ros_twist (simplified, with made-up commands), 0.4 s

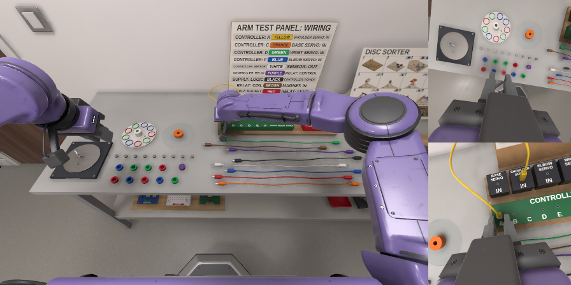R 661 -49 71, 56 0 -83, -1 -100 0, 21. L 422 291 245, 37 0 -93, 0 -100 0, 21. Head 0 52. Camera 127 0 593, 62 0 -78, 0 -100 0

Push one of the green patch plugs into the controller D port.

right_twist: {linear: {x: -0.135, y: -0.004, z: 0.105}, angular: {x: 0.27, y: 0.27, z: -0.30}}
right_gripper: {position: 0.021}
left_twist: {linear: {x: 0.000, y: 0.000, z: 0.000}, angular: {x: 0.00, y: 0.00, z: 0.00}}
left_gripper: {position: 0.021}
head: {pan: 0.00, tilt: 0.00}
